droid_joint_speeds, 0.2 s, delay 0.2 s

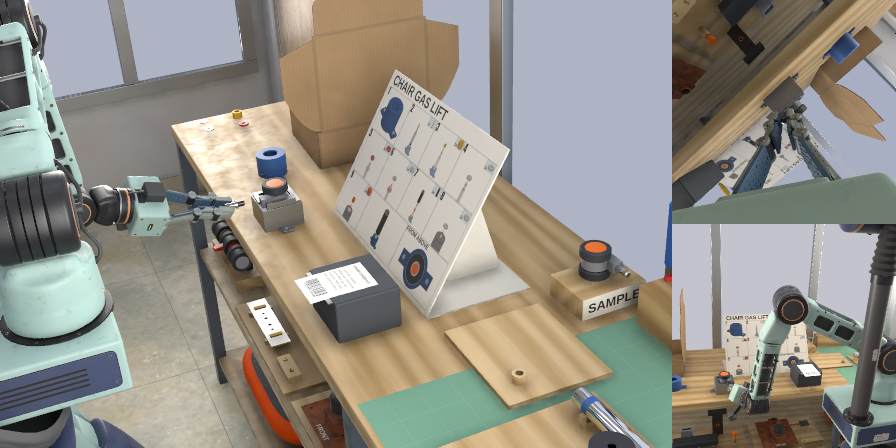R joints -86 58 -6 114 -102 64 23, 358 433 847, 94 13 -33, 4 89 46, 9. Torso joints 345. Base. Camera 45 -1158 1668, 28 83 -48, 93 -36 -8

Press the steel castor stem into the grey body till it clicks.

[0.01, 0.06, -0.02, -0.05, -0.02, 0.00, -0.01, 1.00, 0.000, 0.000, 0.000, 0.00]
